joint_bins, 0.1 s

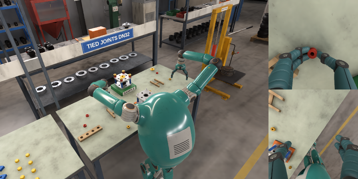R joints 29 124 -3 111 123 -86 155, 367 -412 222, 0 0 -100, -66 -75 1, 121, tips 0 -70 145, 12 68 146, -12 68 147. L joints 112 58 -108 75 -69 66 5, 589 254 15, 0 -1 -100, 88 -48 1, 16, tips 0 16 143, 12 -17 145, -12 -16 145. Torso joints 440. Base. Camera -786 547 1111, 76 -32 -57, -42 -90 -5

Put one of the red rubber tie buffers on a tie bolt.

130 128 127 128 128 128 128 243 128 128 128 128 128 128 128 128 128 133 130 129 132 129 132 131 2 128 128 128 128 128 128 128 128 128 128 128 128 128
